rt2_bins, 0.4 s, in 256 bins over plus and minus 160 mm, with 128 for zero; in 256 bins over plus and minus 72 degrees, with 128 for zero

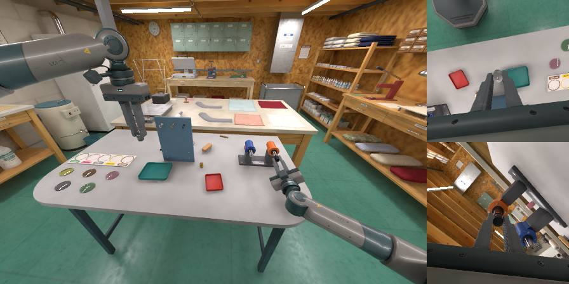R 766 -256 115, 100 2 0, -1 81 -59, 21. L 563 327 347, 0 0 -100, 1 100 0, 21. Base. Camera 145 10 587, 84 10 -53, 11 -99 0

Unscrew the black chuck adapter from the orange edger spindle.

0 128 128 128 108 128 128 255 128 128 128 128 128 128 255 128 128 128
